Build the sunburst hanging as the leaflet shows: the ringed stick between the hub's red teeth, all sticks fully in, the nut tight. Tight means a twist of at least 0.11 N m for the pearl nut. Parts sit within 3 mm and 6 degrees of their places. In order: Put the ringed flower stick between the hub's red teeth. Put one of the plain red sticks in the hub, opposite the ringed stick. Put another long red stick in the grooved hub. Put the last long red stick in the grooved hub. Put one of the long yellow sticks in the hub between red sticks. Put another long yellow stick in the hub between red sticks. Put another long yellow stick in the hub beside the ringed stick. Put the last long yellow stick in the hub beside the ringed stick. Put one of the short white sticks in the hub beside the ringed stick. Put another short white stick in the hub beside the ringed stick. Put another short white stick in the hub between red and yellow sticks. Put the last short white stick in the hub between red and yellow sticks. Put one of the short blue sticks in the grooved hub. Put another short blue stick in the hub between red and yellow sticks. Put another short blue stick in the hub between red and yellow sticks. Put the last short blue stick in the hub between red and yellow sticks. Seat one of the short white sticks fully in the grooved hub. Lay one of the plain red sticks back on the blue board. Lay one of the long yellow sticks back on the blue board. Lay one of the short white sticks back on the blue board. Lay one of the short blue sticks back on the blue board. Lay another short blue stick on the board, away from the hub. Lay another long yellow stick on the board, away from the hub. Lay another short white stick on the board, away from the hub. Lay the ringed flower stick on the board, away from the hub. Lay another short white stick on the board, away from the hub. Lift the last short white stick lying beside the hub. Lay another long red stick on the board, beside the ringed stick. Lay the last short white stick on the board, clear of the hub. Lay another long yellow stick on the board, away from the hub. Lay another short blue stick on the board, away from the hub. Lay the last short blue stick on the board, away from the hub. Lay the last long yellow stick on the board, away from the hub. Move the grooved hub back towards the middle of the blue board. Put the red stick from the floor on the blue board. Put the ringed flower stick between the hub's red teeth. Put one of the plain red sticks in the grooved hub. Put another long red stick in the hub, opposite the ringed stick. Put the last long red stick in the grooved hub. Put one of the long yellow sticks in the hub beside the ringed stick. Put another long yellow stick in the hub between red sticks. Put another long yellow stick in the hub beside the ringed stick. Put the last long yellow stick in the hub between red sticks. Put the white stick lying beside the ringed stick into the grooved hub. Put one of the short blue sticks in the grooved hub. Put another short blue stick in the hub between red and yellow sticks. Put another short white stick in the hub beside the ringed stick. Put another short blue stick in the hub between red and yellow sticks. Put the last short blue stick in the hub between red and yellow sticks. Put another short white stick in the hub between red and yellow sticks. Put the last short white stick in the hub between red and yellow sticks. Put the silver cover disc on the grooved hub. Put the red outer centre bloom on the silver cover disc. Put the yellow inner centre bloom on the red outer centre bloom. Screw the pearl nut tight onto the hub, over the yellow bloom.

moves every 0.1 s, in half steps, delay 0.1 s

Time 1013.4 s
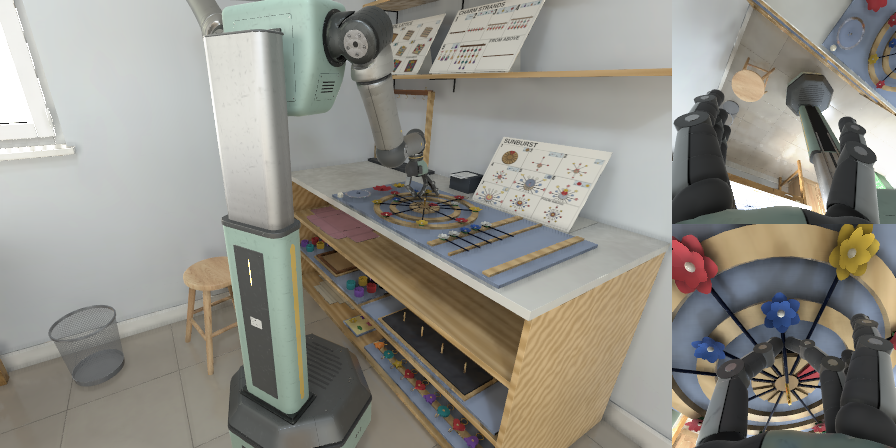C522 R587614608512599501599488512000t500490645i523580645m500508646r477578645e544554524 L445498640500600500585500447126t500576645i523426647m500426647r477426647e377424610

hold
R501506497
R501514497
R501516497
R499512498
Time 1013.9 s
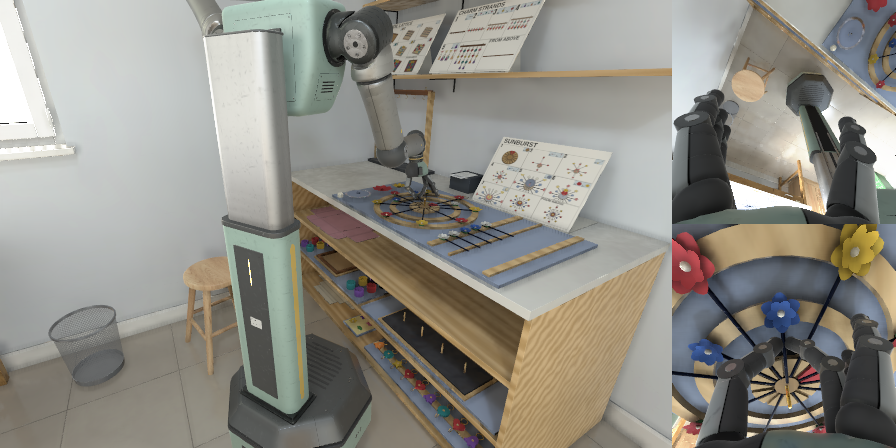C522 R587616608512599501599488512000t500490645i523580645m500508646r477578645e544554524 L445498640500600500585500447126t500576645i523426647m500426647r477426647e377424610

R499508498
R500506496
R501502493
R501500488
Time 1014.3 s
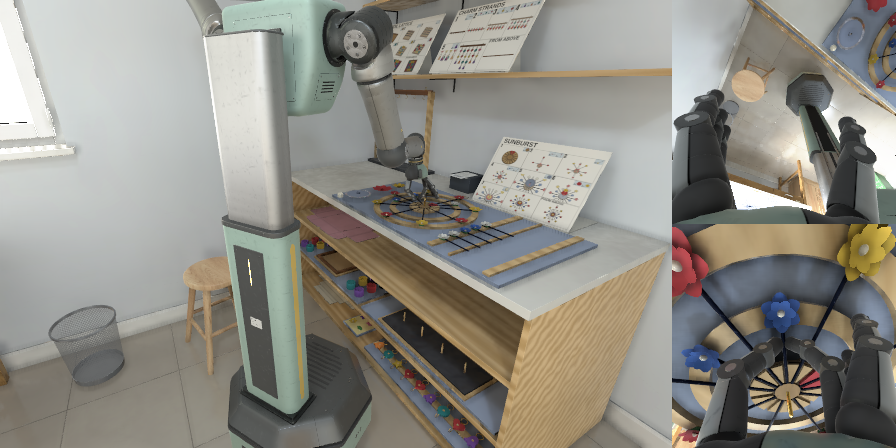C522 R587618608512599501599488512000t500490645i523580645m500508646r477578645e544554524 L445498640500600500585500447126t500576645i523426647m500426647r477426647e377424610

hold
hold
Rt500506497m500492497r500499500
hold
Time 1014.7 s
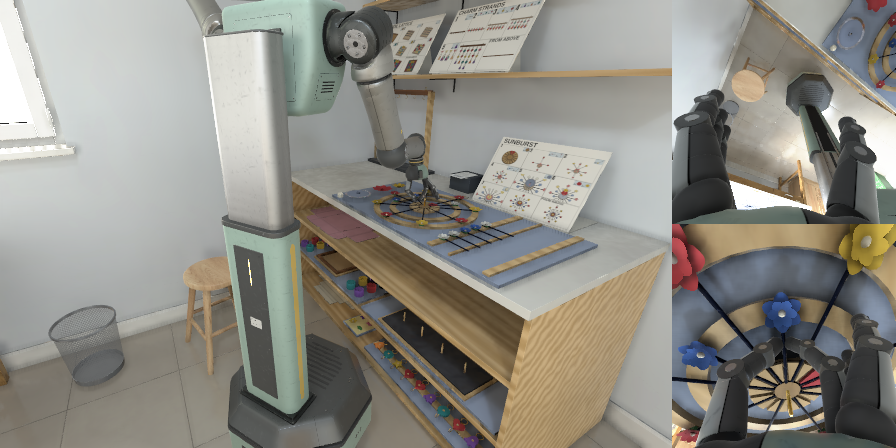C522 R587618607512599501599488512000t500490645i523580645m500508646r477578645e544554523 L445498640500600500585500447126t500576645i523426647m500426647r477426647e377424610

hold
R500498500
R499498503
R498500501500498500500
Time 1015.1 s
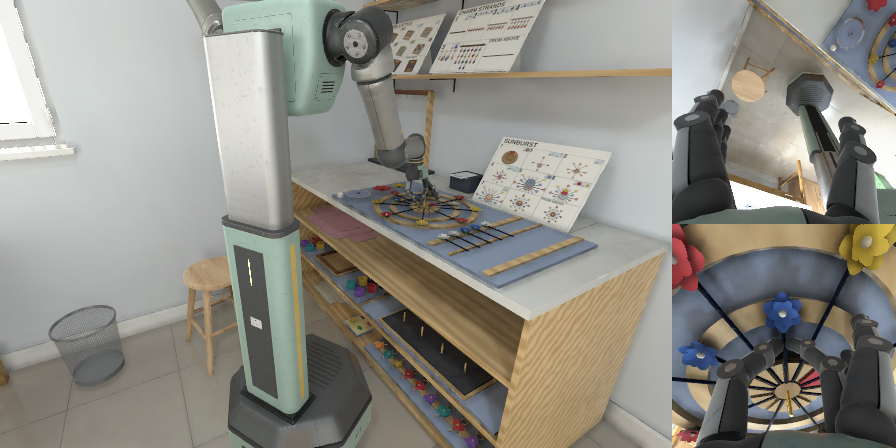C522 R587618608512599501599488512000t500490644i523580645m500508647r477577645e544554524 L445498640500600500585500447126t500576645i523426647m500426647r477426647e377424610

R499502498
hold
R502500495
hold
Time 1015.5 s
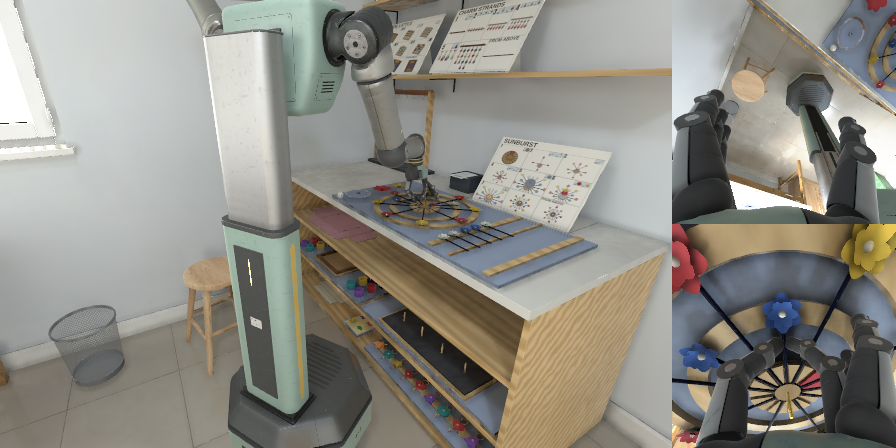C522 R587619608512599501598488513000t500490644i523580645m500508647r477577645e544554524 L445498640500600500585500447126t500576645i523426647m500426647r477426647e377424610

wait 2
Rt500503499m500495498
Rt500500501m500499500
Rt500499500m500501500
hold
Rt500499499m500501499
Rt500498500i500501499m500502500r500502499
Rt500494500i500503499m500506500r500503499
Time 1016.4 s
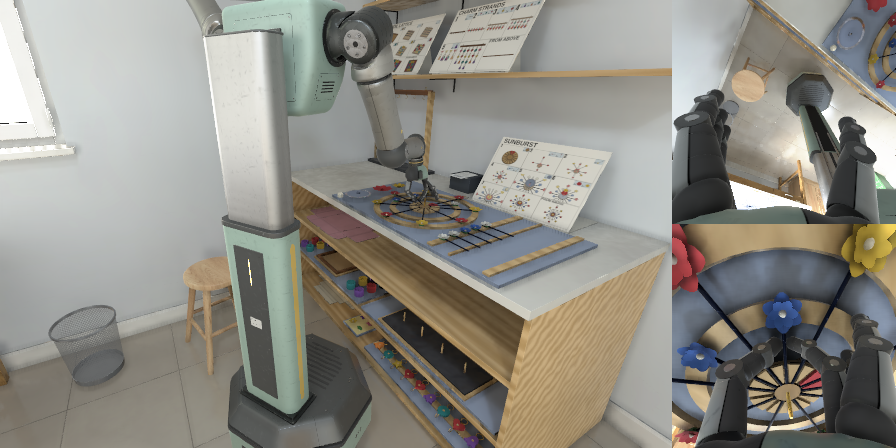C522 R587619607512599501598488513005t500488644i523580644m500511647r477578645e544554524 L445498640500600500585500447126t500576645i523426647m500426647r477426647e377424610

Rt500492500i500512493m500507500r500514493
Ri500516490m500505500r500517491
Rt500494501i500514490r500516490
Rt500496501i500511491r500511492
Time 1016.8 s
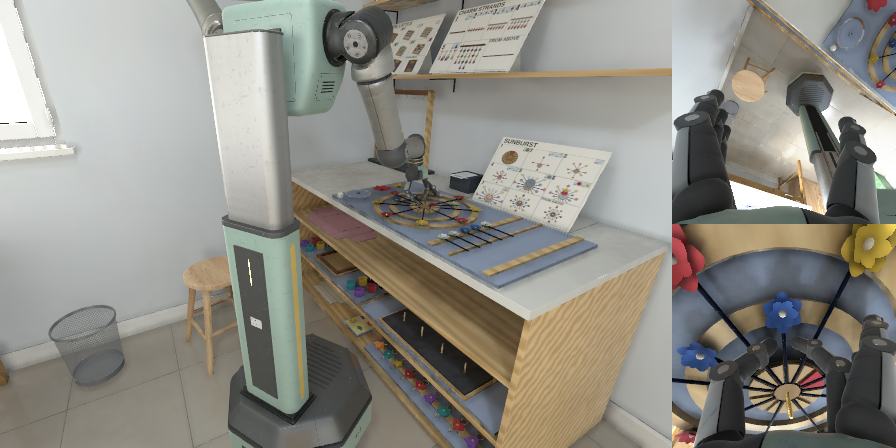C522 R587619607512599501598488513017t500482644i523595636m500516647r477595636e544554524 L445498640500600500585500447126t500576645i523426647m500426647r477426647e377424610

Ri500505496
R499492498t500497501i500504497
R499482498i500503498r500504497
R502470495t500500501i500504496r500504497
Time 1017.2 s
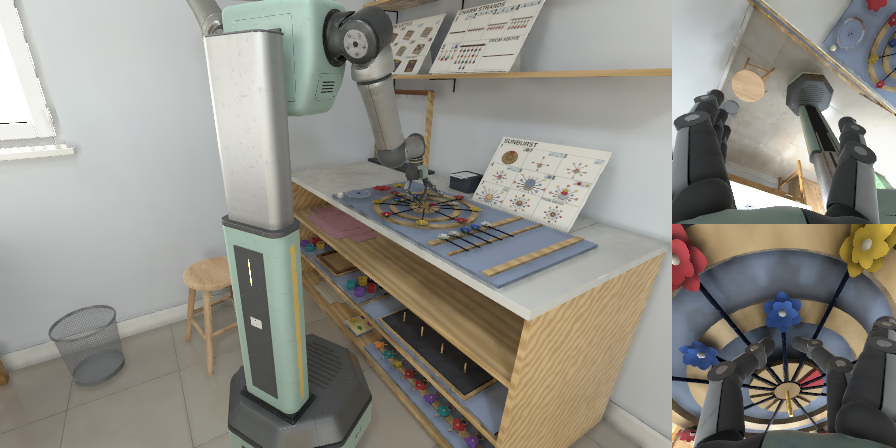C522 R587616607512599501598488513019t500479645i523599632m500517647r477598633e544554524 L445498640500600500585500447126t500576645i523426647m500426647r477426647e377424610

R504458491t500502500r500504496
R512456479500498500500i500503497r500503497
R521460462500494500500r500504497
R536470442498492501500r500503498
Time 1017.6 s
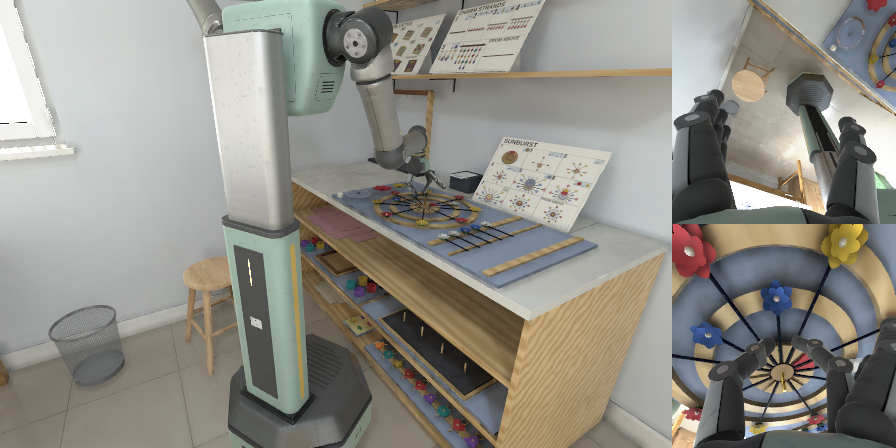C522 R589608603512599501598488515018t500481645i523602630m500517647r477599632e542556521 L445498640500600500585500447126t500576645i523426647m500426647r477426647e377424610

R547484420499490503500r500504496
R556492407501486502500r500501499
R561496398500486500500r500502498e490510467
R564498392499486498500e493508472
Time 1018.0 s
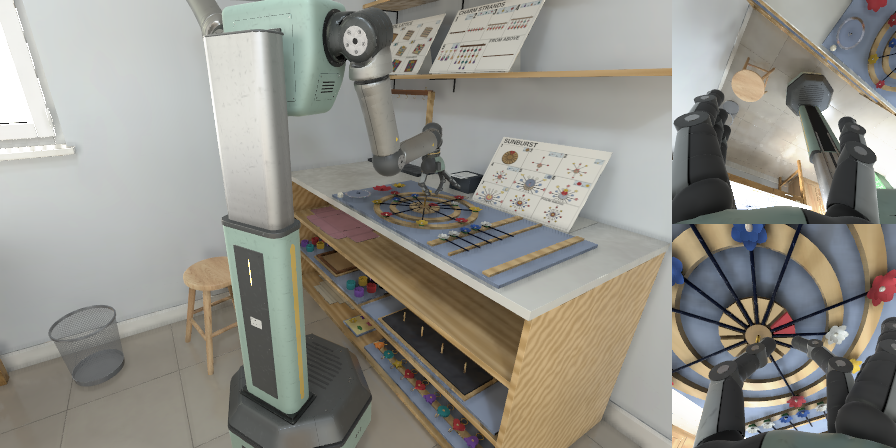C522 R603606581511599503596488525018t500481645i523602630m500517647r477601631e539559513 L445498640500600500585500447126t500576645i523426647m500426647r477426647e377424610

R563500393500486500500e495506476
R563500393500486500500e497506481
R565498394500486500500e504502487
R564498392498484501500
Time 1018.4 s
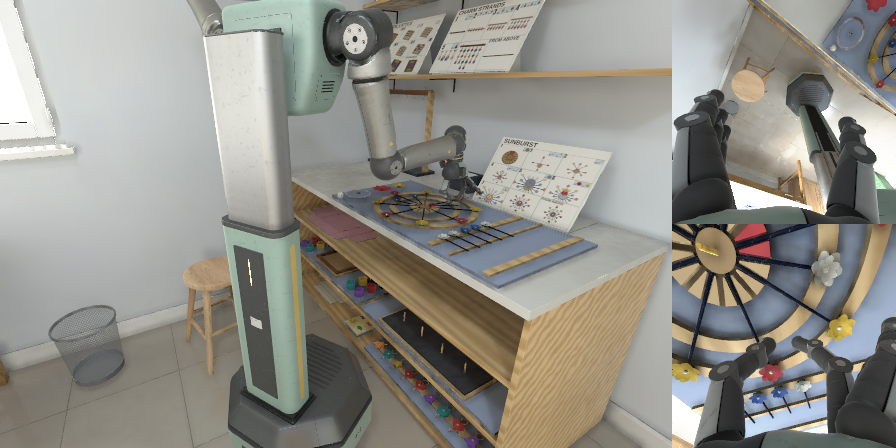C522 R615606561511599504593488534018t500481645i523602630m500517647r477601631e538560509 L445498640500600500585500447126t500576645i523426647m500426647r477426647e377424610

R564498392497484499500
R562502395499486498500
R559510399500488500500
R551518414500488500500
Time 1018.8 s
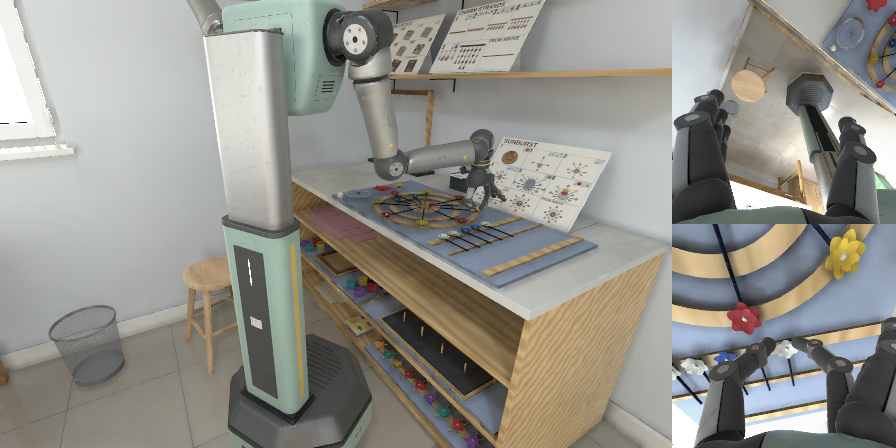C522 R629607538510599505589489545018t500481645i523602630m500517647r477601631e542560506 L445498640500600500585500447126t500576645i523426647m500426647r477426647e377424610

R539524431499490498500
R527524451499494498500
R516520470
R506512486500498500500
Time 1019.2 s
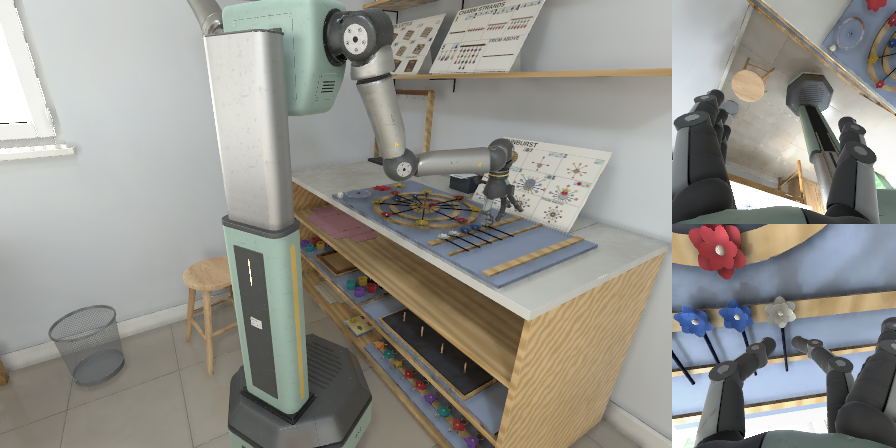C522 R636613527510599505586489549018t500481645i523602630m500517647r477601631e547559501 L445498640500600500585500447126t500576645i523426647m500426647r477426647e377424610

R501504493
R499500498
hold
hold
hold
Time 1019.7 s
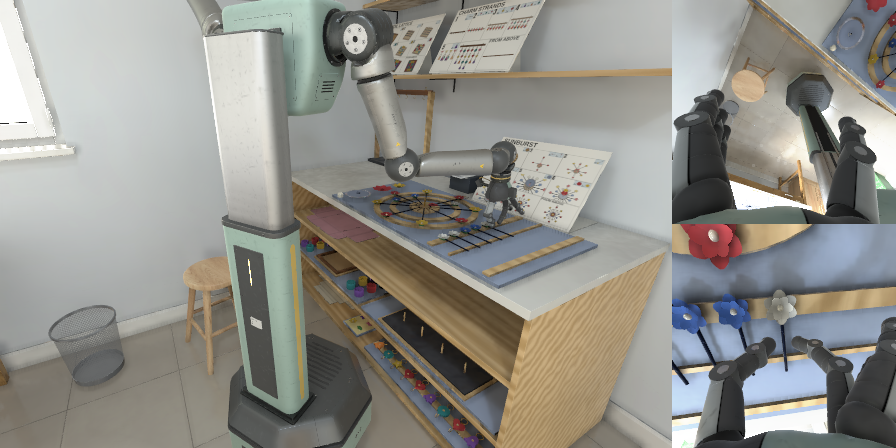C522 R636613526510599505586489550018t500481645i523602630m500517647r477601631e547559500 L445498640500600500585500447126t500576645i523426647m500426647r477426647e377424610

hold
hold
R497498499
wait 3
R500514500t500504500m500496500r500502498
R500526500t500506500m500495500
R501528497m500495500
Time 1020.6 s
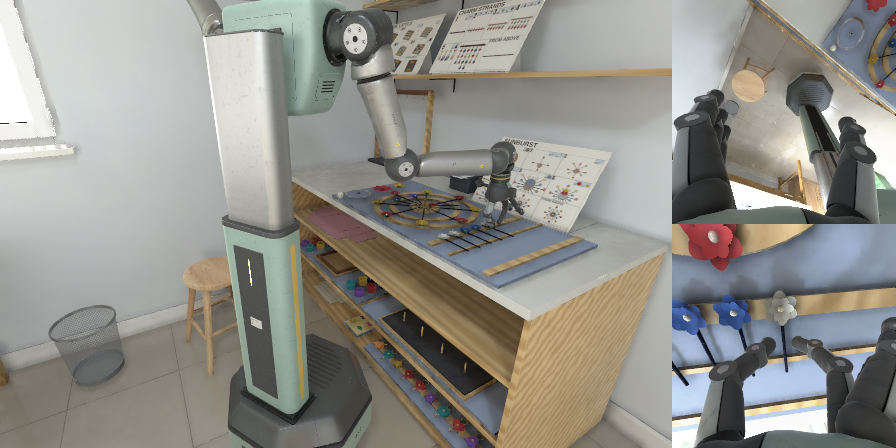C522 R636616527510599505586489550015t500483645i523602629m500515647r477601631e548559498 L445498640500600500585500447126t500576645i523426647m500426647r477426647e377424610

R502520499t500506500m500494500r500502498
R499510498t500506500m500495500
Rt500505500m500494500
Rt500505500m500494500
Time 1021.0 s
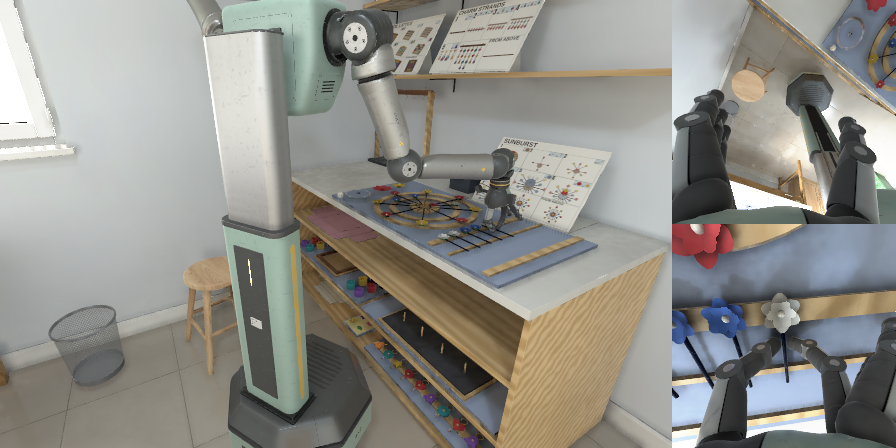C522 R636619526510599505586489550003t500489645i523602629m500510647r477600631e548559496 L445498640500600500585500447126t500576645i523426647m500426647r477426647e377424610

R500504500t500502498m500495497r500502498
Rt500505497i500496504m500490494r500499501
Rt500506497i500494505m500489494r500495504
Rr500493505
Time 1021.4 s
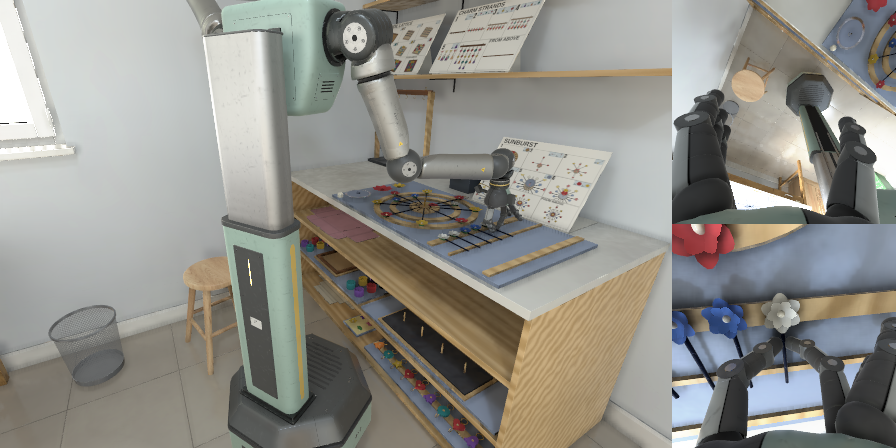C522 R636619527510599505586489550000t500490645i523600632m500508646r477598633e549559496 L445498640500600500585500447126t500576645i523426647m500426647r477426647e377424610

Ri500494505r500493505
Ri500493505r500493505
Rr500493504
R499500498i500493505r500493504
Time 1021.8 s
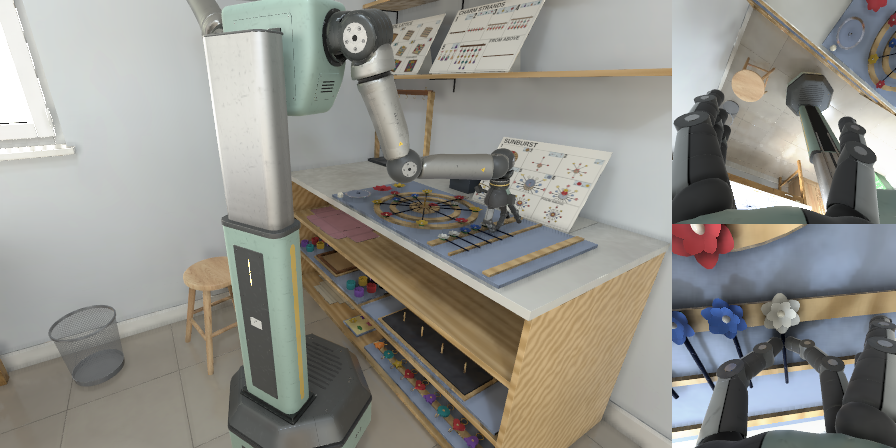C522 R636619526510599505586489550000t500490645i523591638m500508646r477588640e549559496 L445498640500600500585500447126t500576645i523426647m500426647r477426647e377424610

R500494500i500493504r500494503
R500484500i500493504m500490496r500493503
R498472501i500496502r500493503
R496466504500502500500t500507497i500496502r500494503
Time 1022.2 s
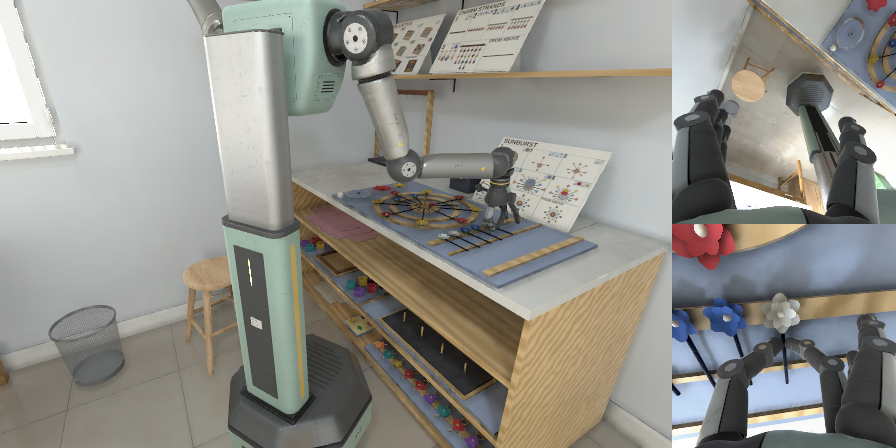C522 R636616527510599505586489550000t500490645i523584642m500508646r477581643e548559498 L445498640500600500585500447126t500576645i523426647m500426647r477426647e377424610

R490464521500508500500
R483468538500518500500i500496502
R472478565500530500500
R463486588500540500500
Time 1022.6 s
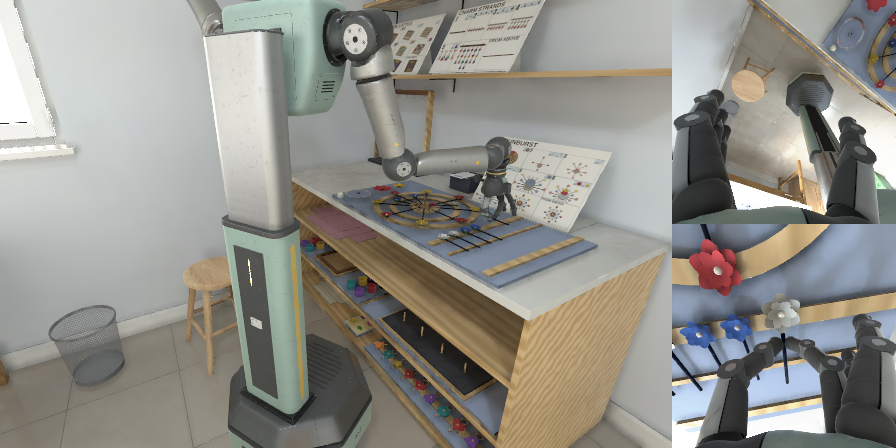C522 R632610538511599504593489534000t500490645i523581644m500508646r477578645e545559503 L445498640500600500585500447126t500576645i523426647m500426647r477426647e377424610

R456494605500546500500i500498501
R452498614499550498500
R451500616499552498500
R451500616500554500500
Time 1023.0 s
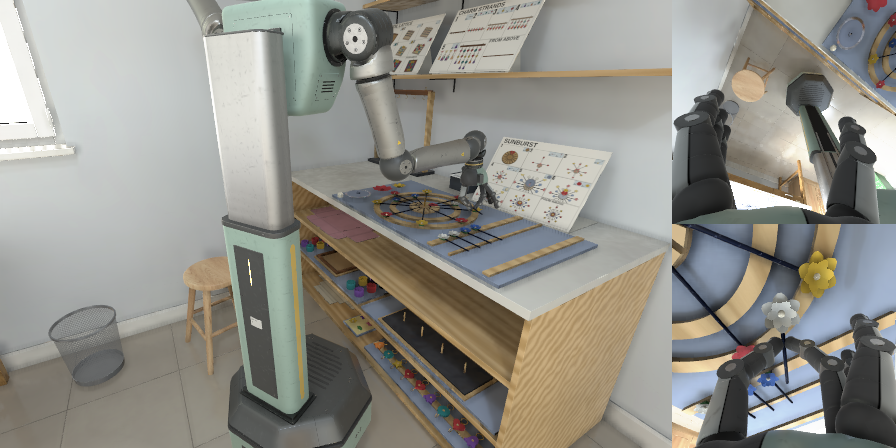C522 R623609560512599499599488502000t500490645i523579645m500508646r477578645e545559505 L445498640500600500585500447126t500576645i523426647m500426647r477426647e377424610

R452500618500554500500
R452500618502552499500
R453504615502550499500
R453508611502550499500
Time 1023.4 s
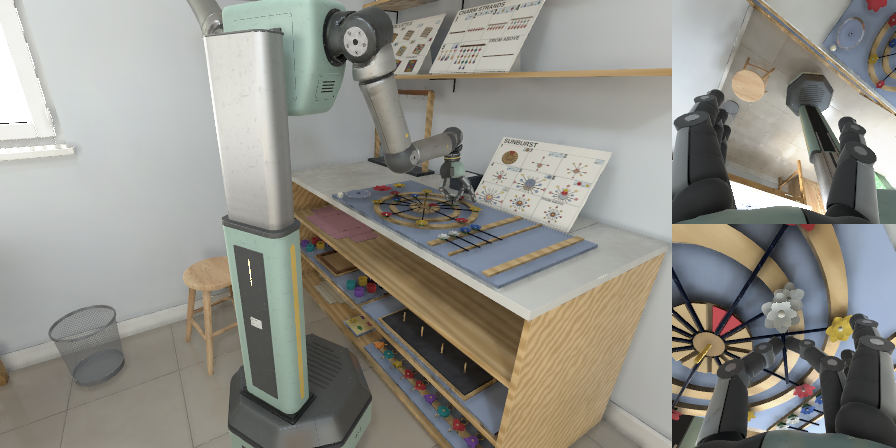C522 R612610586511599494592488462000t500490645i523579645m500508646r477578645e550554517 L445498640500600500585500447126t500576645i523426647m500426647r477426647e377424610

R462512593502542499500
R470514573502534499500
R480512546502522499500
R488508521502510499500
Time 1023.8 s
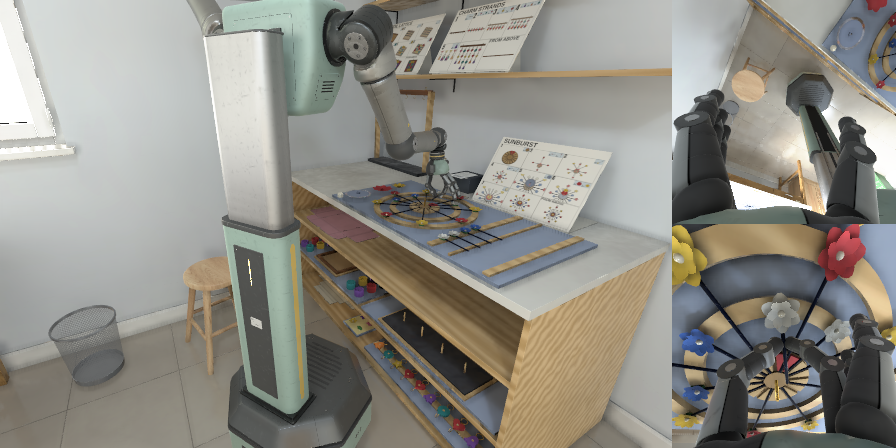C522 R606613603509599492579488440000t500490645i523579645m500508646r477578645e552548530 L445498641500600500585500447126t500576645i523426647m500426647r477426647e377424610

R495504507
hold
hold
hold
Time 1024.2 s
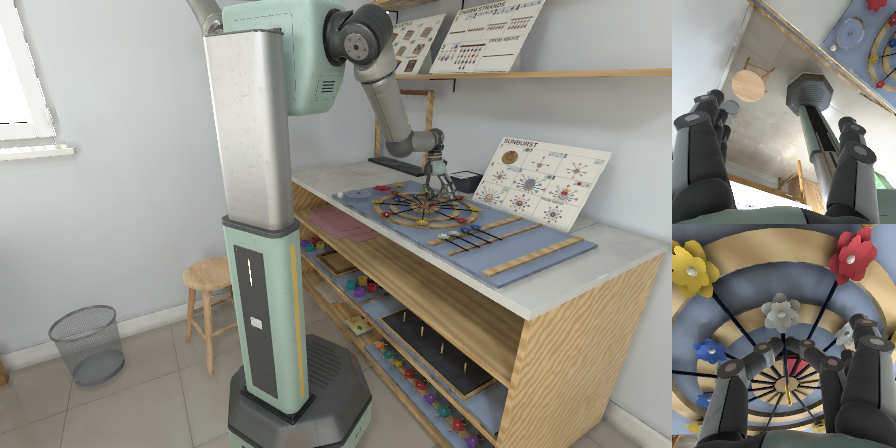C522 R605614604509599492578488439000t500490645i523579645m500508646r477579645e552548531 L445498640500600500585500447126t500576645i523426647m500426647r477426647e377424610

Ri500503498r500505498
Ri500505498
R498498496500502500500r500505498
Ri500505497r500505497
R501498497i500505497r500505497
Rr500505497
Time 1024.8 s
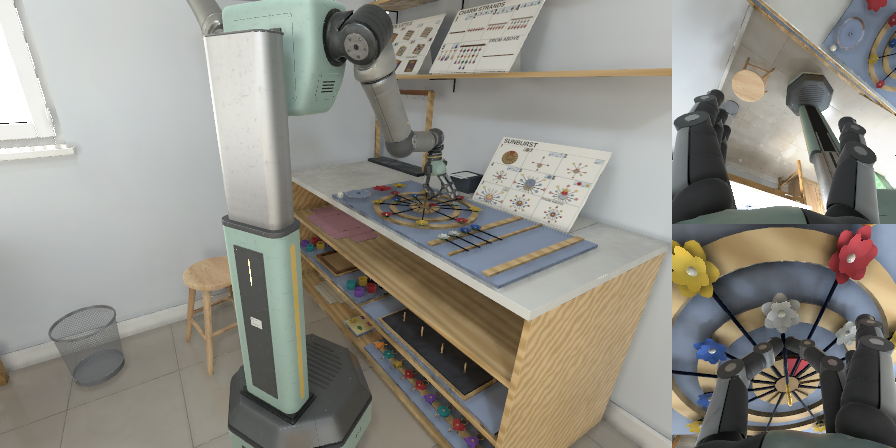C522 R605614604509599492577488438000t500490645i523586642m500508646r477585642e551548531 L445498640500600500585500447126t500576645i523426647m500426647r477426647e377424610

Ri500505497r500505497
Ri500504497r500504497
hold
hold
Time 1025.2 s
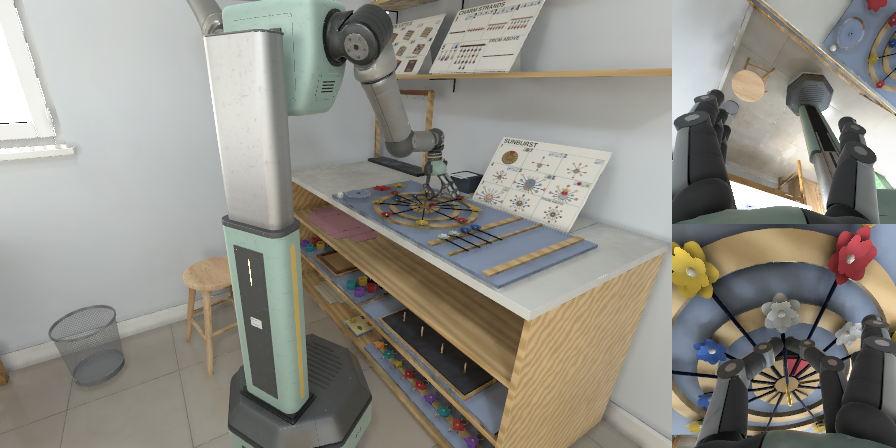C522 R605614604509599492577488438000t500490645i523590639m500508646r477589639e552548531 L445498640500600500585500447126t500576645i523426647m500426647r477426647e377424610

hold
R498506496
R496514497500498500500
R496516497
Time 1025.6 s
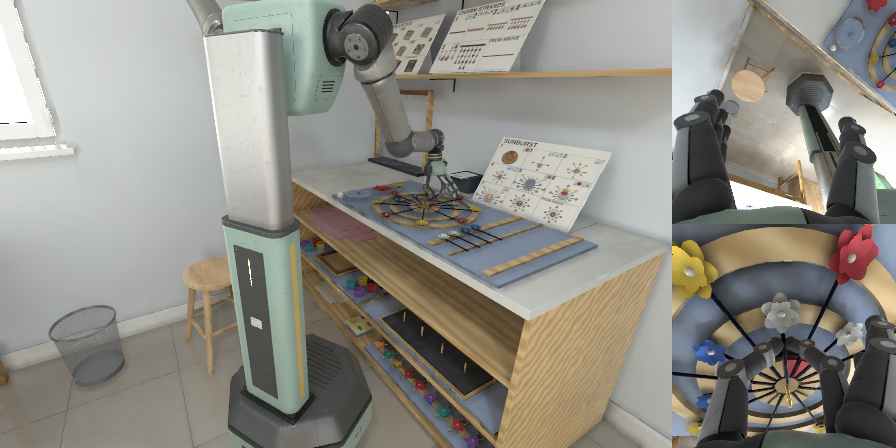C522 R605616604509599492578488439000t500490645i523592638m500508646r477590638e551548531 L445498640500600500585500447126t500576645i523426647m500426647r477426647e377424610

R499514498
R501510497
R500506496
R496502493
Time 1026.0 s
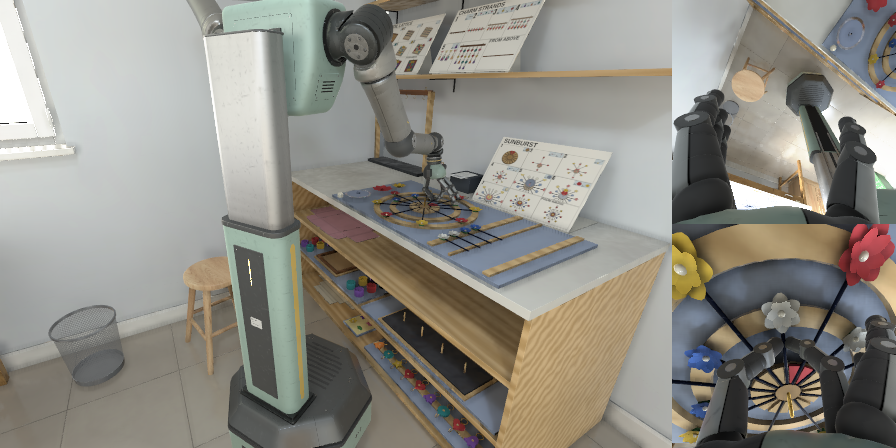C522 R605618604509599492578488439000t500490645i523592638m500508646r477590638e551548532 L445498640500600500585500447126t500576645i523426647m500426647r477426647e377424610

R494500492
hold
hold
R501498497
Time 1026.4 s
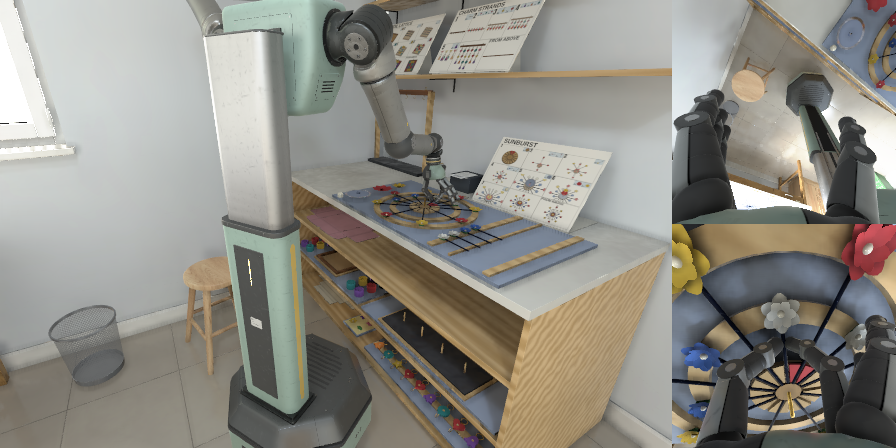C522 R604618603510599492578488439000t500490645i523592638m500508646r477590638e551548531 L445498640500600500585500447126t500576645i523426647m500426647r477426647e377424610

hold
hold
hold
R500498496
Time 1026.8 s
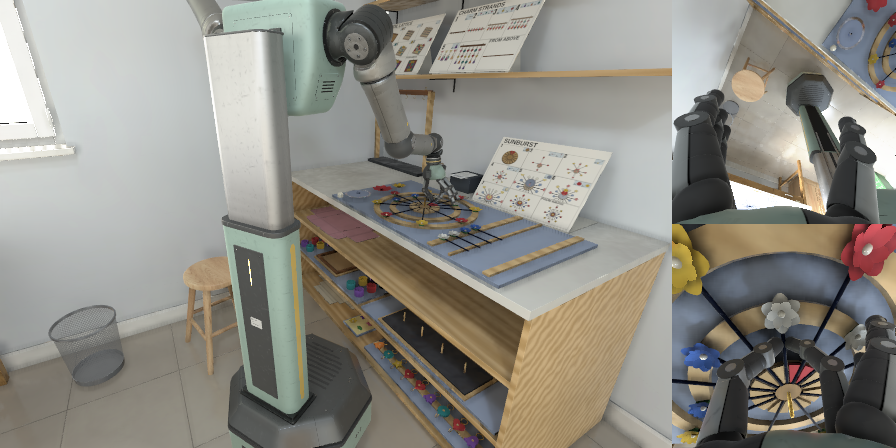C522 R604618603509599492578488439000t500490645i523592638m500508646r477590638e551548531 L445498640500600500585500447126t500576645i523426647m500426647r477426647e377424610

hold
hold
R501498497
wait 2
Rt500503499i500502498m500495498r500502499
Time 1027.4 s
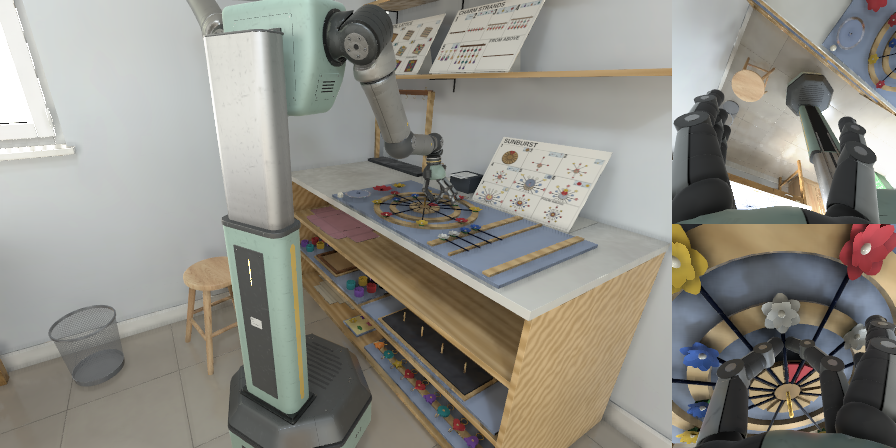C522 R604618603509599492578488439000t500490645i523592637m500508647r477591638e551548531 L445498640500600500585500447126t500576645i523426647m500426647r477426647e377424610

Rt500501500i500499500m500499500r500499500
Rt500499500i500500501m500501500r500499500
Ri500500501r500499500
Rt500499500m500501500
Rt500498500i500500499r500501500
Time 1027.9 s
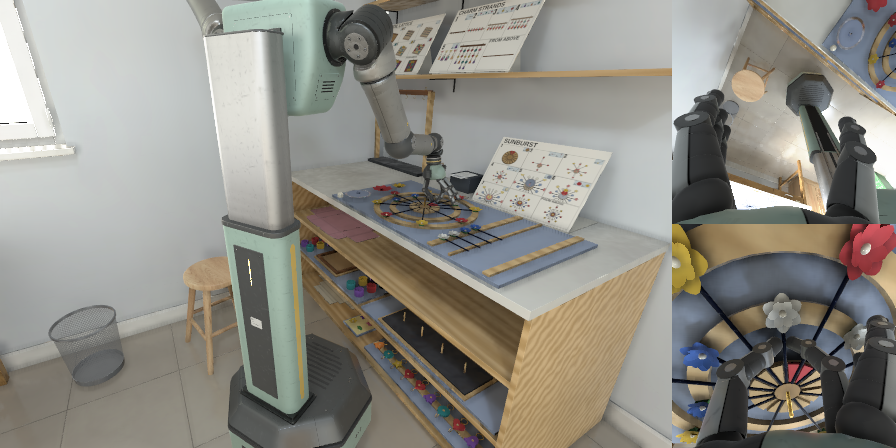C522 R604618603509599492578488439003t500489645i523593637m500510647r477590638e551548531 L445498640500600500585500447126t500576645i523426647m500426647r477426647e377424610

Rt500494499i500502498m500505499r500501500
Rt500493500i500507494m500507500r500505497
Rt500495500i500508494m500506500r500507495
Rr500508494
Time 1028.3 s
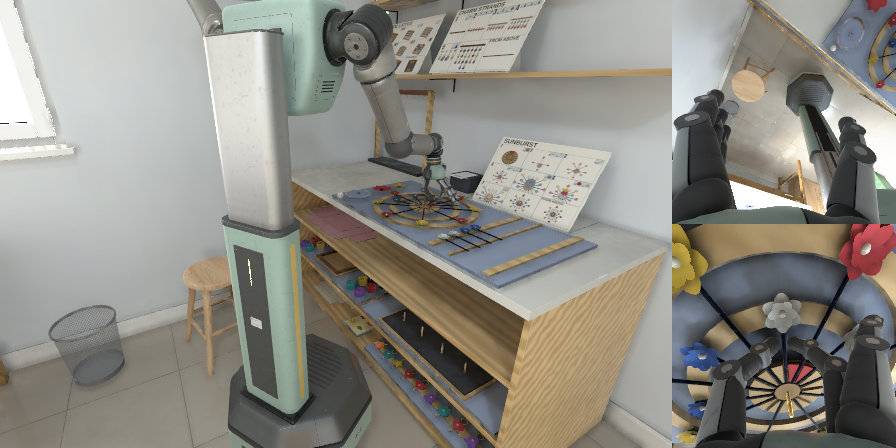C522 R604618603509599492578488439013t500484645i523591639m500514647r477593637e551548531 L445498640500600500585500447126t500576645i523426647m500426647r477426647e377424610

Rr500507495
Rt500499500r500505496
R499494498i500504497r500504497
R499486498i500504497
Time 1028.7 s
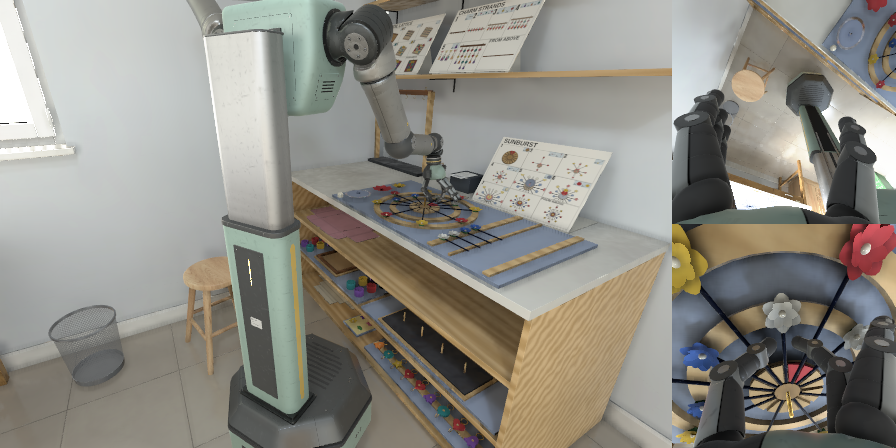C522 R604618603509599492578488439017t500482645i523596635m500517647r477601631e551548530 L445498640500600500585500447126t500576645i523426647m500426647r477426647e377424610

R502478495i500504497
R503472487500498500500i500504496
R506468472500490500500
R510470453501482502500
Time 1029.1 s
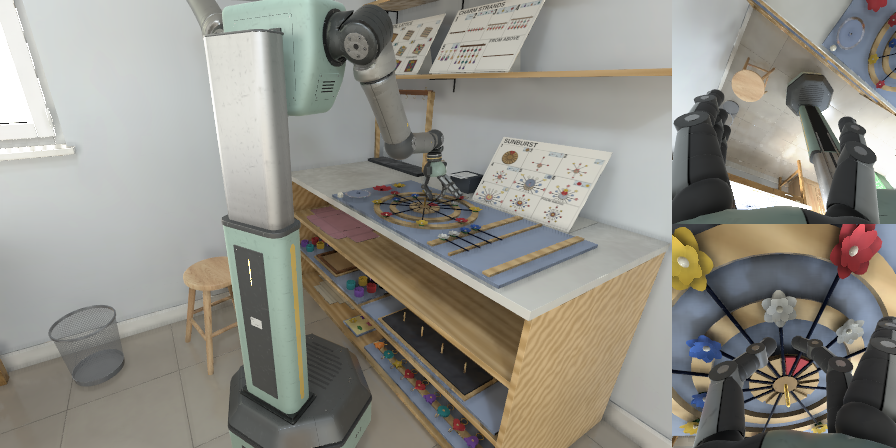C522 R604613601510599492579488440017t500482645i523600631m500517647r477603629e551550527 L445498640500600500585500447126t500576645i523426647m500426647r477426647e377424610

R517478427501472502500
R523488403500462500500
R529496387500454500500
R529498378499450503500
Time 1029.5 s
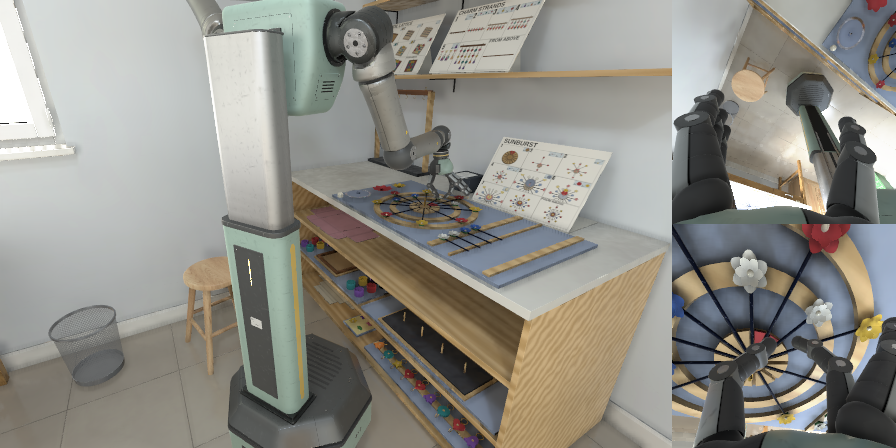C522 R608609584511599495591488461017t500482645i523602629m500517647r477603629e546557512 L445498640500600500585500447126t500576645i523426647m500426647r477426647e377424610

R530498376498450501500
R529498378500452500500e462518461
R529498378500452500500
R530500376498450501500
